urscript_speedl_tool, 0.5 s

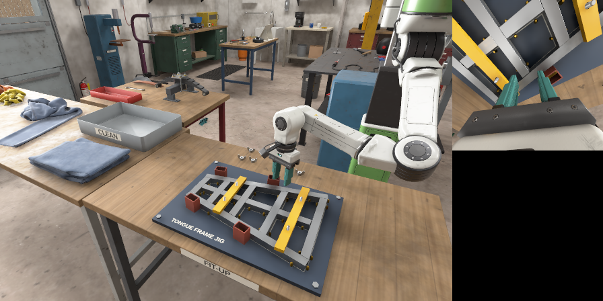R 193 555 758, 0 100 0, -64 1 77, 41. Base. Camera 658, -1 50 87, 100 1 0

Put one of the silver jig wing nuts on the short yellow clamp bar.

speedl(in_tool([-0.106, 0.211, -0.001, 0.00, 0.00, 0.71]), a=5)
rq_move(144)
set_base([0.000, 0.000, 0.000])
